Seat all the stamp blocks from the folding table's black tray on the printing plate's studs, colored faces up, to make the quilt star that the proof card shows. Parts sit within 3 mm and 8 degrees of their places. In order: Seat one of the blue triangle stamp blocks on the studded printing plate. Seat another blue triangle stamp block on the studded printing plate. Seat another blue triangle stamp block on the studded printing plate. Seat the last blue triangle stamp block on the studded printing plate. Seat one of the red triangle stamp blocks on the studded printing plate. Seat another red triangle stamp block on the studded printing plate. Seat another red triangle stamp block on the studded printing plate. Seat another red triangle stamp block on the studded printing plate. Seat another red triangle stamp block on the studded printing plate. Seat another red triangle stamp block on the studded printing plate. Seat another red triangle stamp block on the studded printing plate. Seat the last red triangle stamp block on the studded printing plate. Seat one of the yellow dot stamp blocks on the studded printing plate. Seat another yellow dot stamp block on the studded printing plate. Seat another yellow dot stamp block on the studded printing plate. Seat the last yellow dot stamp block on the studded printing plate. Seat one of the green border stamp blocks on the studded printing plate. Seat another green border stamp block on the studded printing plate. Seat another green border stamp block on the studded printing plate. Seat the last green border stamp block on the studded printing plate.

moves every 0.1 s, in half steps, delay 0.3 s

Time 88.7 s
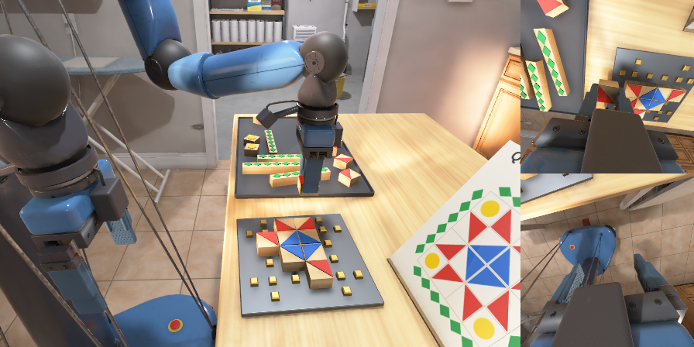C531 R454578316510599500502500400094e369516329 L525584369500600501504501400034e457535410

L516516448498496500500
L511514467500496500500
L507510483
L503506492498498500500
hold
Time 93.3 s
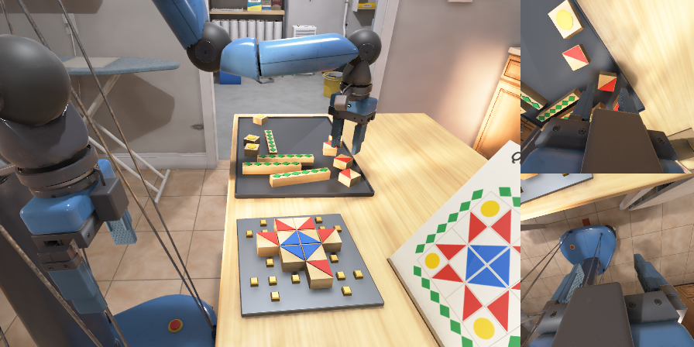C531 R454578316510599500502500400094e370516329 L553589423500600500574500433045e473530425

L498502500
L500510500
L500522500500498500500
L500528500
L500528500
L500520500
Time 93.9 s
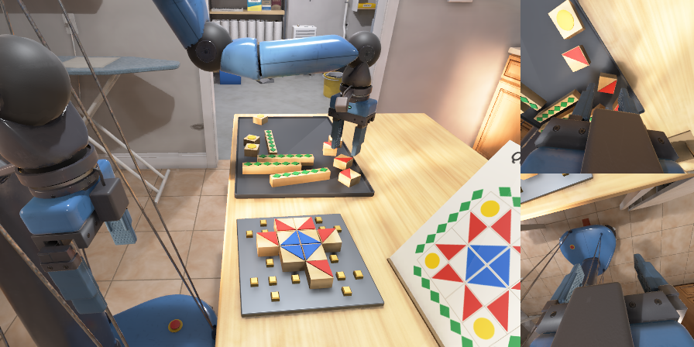C531 R454578316510599500502500400094e370516329 L553590423500600500574500433045e474530425

L500510502
hold
L500500500
L498500500500500500477
hold
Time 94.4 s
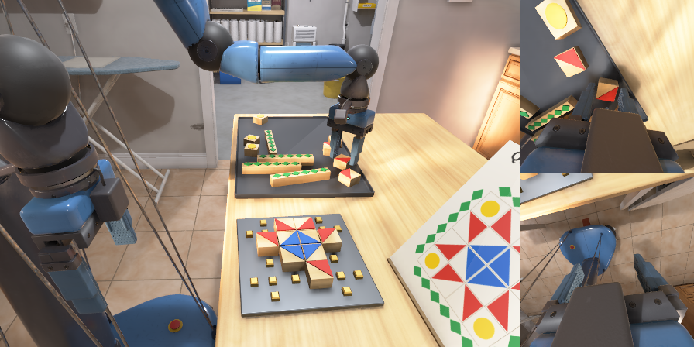C531 R454578316510599500502500400094e370516329 L553596423500600500575500434045e474530425

L500500500
hold
hold
hold
hold
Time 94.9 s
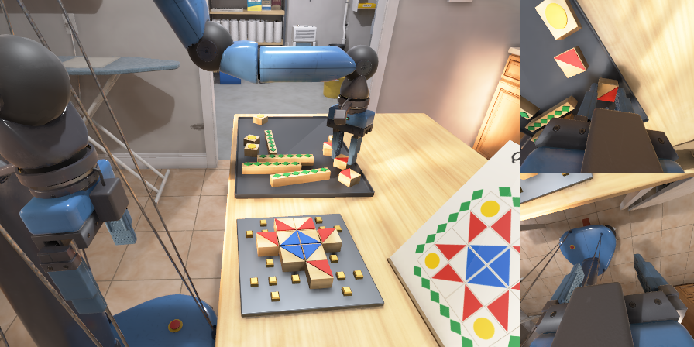C531 R454578316510599500502500400094e370516329 L553596423500600500575500434034e474530425

hold
L500486500
L498472498
L499458496
L496450487500502500500
L490452460500508500500
L482464433500514500500
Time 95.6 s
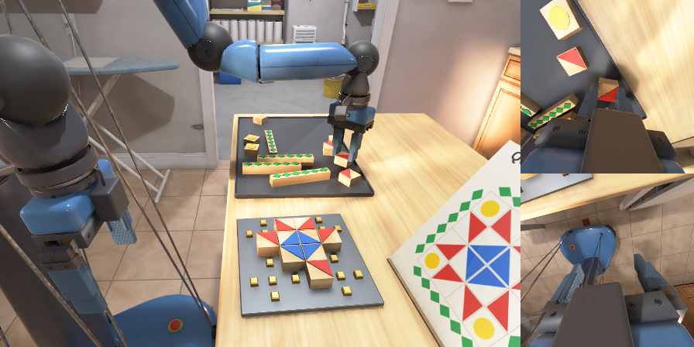C531 R454578316510599500502500400094e370516329 L553592423500600500575500434034e473530425

L477480412500518500500
L474492401500522500500
L473498399500524502500
L472500399500524502500
L472500399500524500500
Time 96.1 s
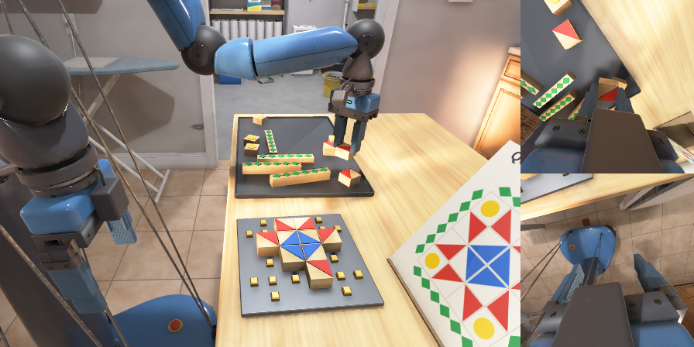C531 R454578316510599500502500400094e370516329 L549582407501600500567500425034e470531419

L474500399498524500500
L474500399498522500500
L473500399500522500500
L471500397500524500500
L473502399498524500500
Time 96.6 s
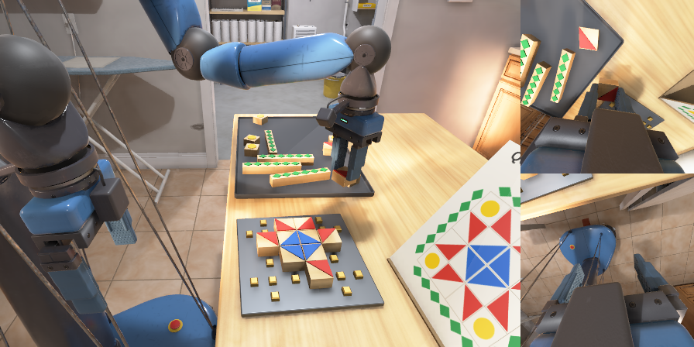C531 R454578316510599500502500400094e370516329 L542582378500600500548500412034e469531409

L475506407498524500500
L479508420500524500500
L483514437500524502500
L487516452498522502500
L493514469498518500500
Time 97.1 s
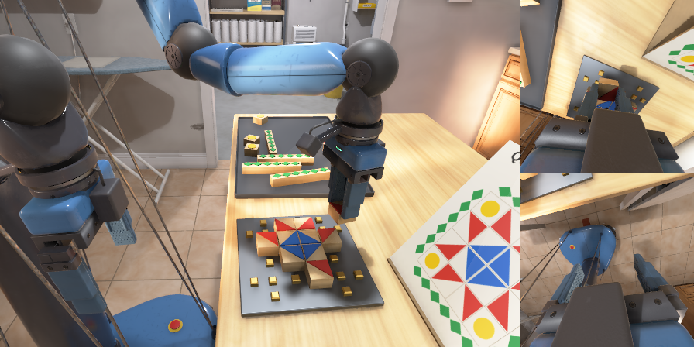C531 R454578316510599500502500400094e369516329 L535584351501600501527501404034e470526397

L494510483500514500500
L497504493500508500500
hold
hold
hold
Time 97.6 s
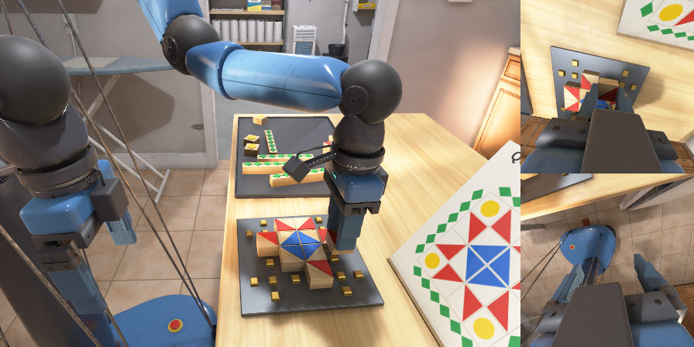C531 R454578316510599500502500400094e370516329 L532587342500600501510501400034e471524392

L502510500
L502520502
L497524504
L495522503
L495516503
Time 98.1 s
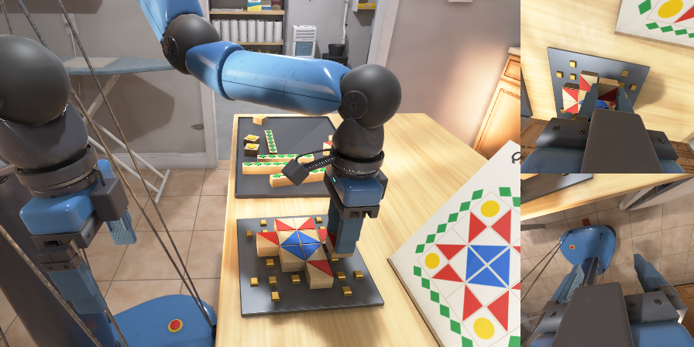C531 R454578316510599500502500400094e370516329 L532589341500600500509500400034e471524392

L498508502
L500504500
L500504500498500500510
L500502500498500500508
L500502500500500500500
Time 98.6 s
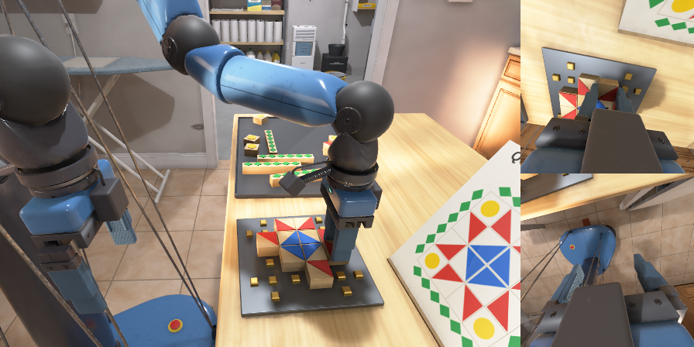C531 R454578316510599500502500400094e370516329 L531593342500600500509500400034e470524393

hold
hold
L500500500
hold
hold
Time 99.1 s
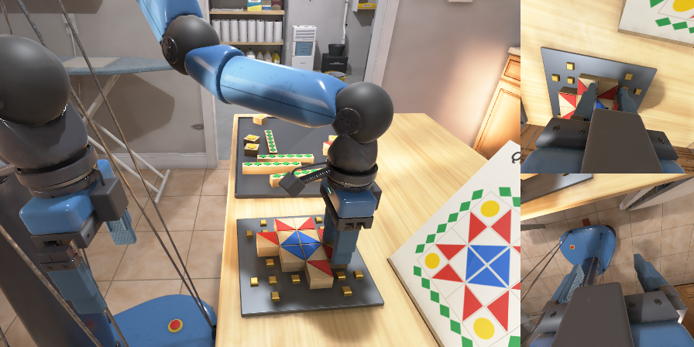C531 R454578316510599500502500400094e370516329 L531594342500600500509500400042e470524393

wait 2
L500488500
L501474504
L506464517500496500500
L511462534500490500503
L520468558500484500500
L527480577500482500500
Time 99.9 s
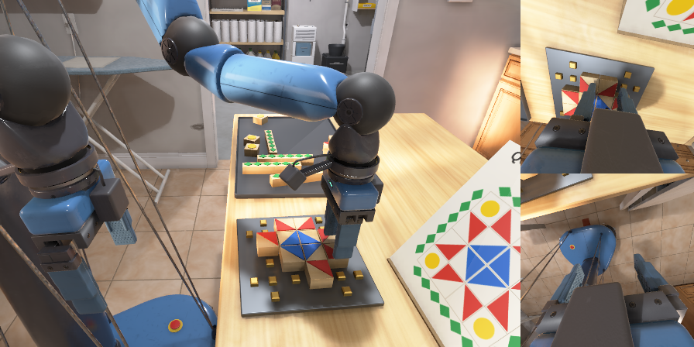C531 R454578316510599500502500400094e370516329 L532589344500600500510500401042e470525394

L531492592500482500500
L534498598500484500500
L536500600502484500500
L536500600502482500500
L536500600500482500500
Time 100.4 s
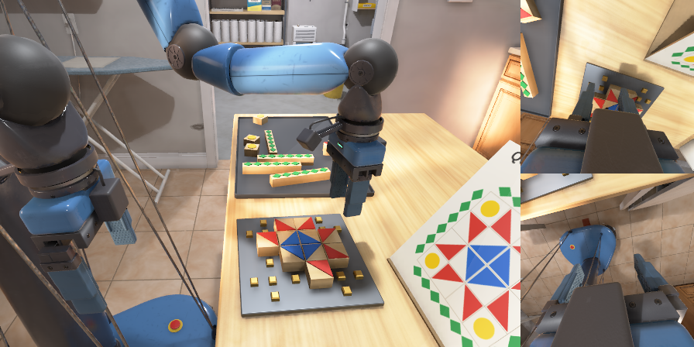C531 R454578316510599500502500400094e370516329 L539584365500600499526499403045e469529404

L534502598500482500500
L531506592502482500500
L528510581502482500500
L523514564500482500500
L517516547500484498500
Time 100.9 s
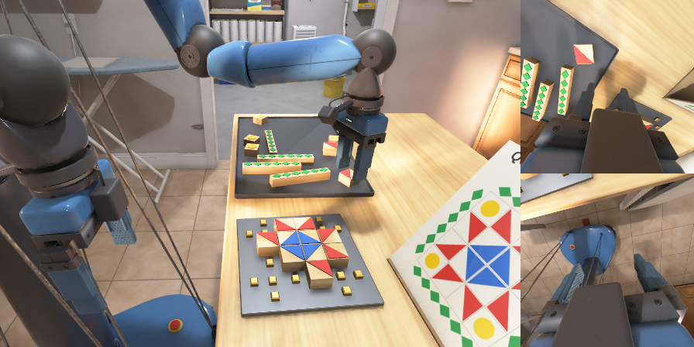C531 R454578316510599500502500400094e370516329 L549585392500600500542500409045e472530414

L510516530502486498500
L506512515502490500500
L503506507500494500500
hold
hold
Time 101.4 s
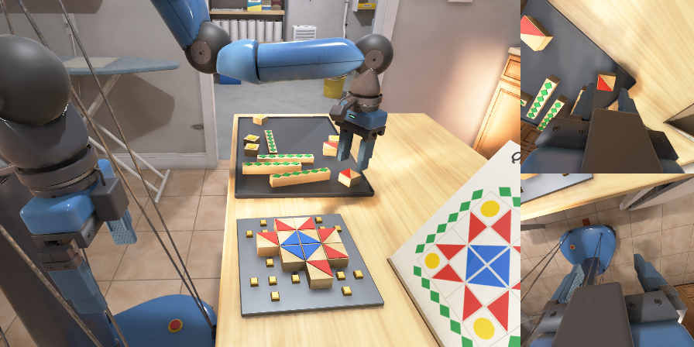C531 R454578316510599500502500400094e370516329 L553589404500600500554500416045e474529418

hold
L498512500
L498522502
L500528502
L500528500
L500520500
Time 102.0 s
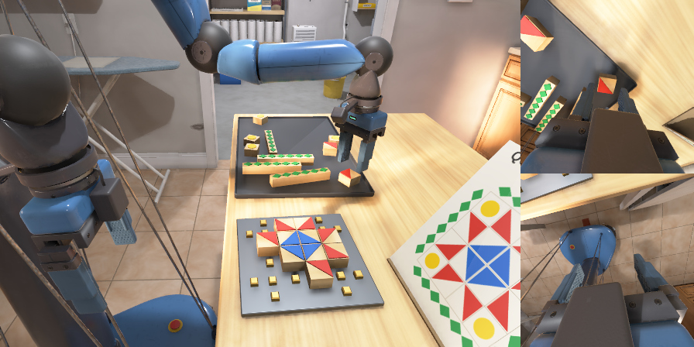C531 R454578316510599500502500400094e370516329 L553590404500600500555500417045e474529419

L500508500
L500502500
L500500500500500500477
hold
hold
